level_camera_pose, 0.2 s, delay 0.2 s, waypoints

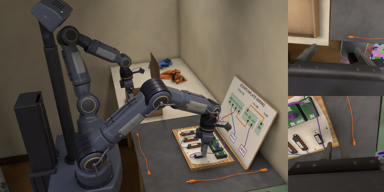R 203 869 1153, -12 99 1, -7 0 -100, 22. L -132 777 1559, 8 100 1, 16 0 -99, 110. Base. Camera 975, -3 44 90, 100 8 0
R551717538488599501493500400022 L467694640508600501516500401110 B500500500

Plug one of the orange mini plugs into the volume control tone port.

R546725526451587497506500400025 B500499500
